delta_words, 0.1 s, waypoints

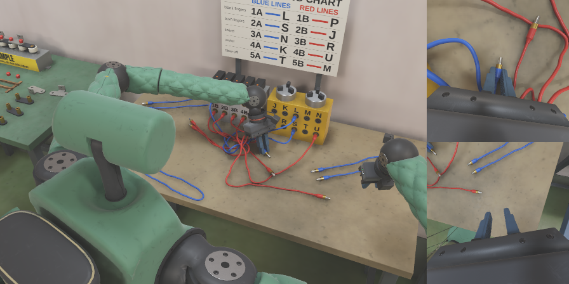R 425 897 856, -1 91 42, 100 0 3, 27. L 156 1058 1198, 19 94 -30, -84 0 -54, 12. Base. Camera 1076, -2 65 76, 100 3 0

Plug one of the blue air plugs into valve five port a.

R near 1 L right 5 up 10 near 5 tipaway 0 close 12 B500500500
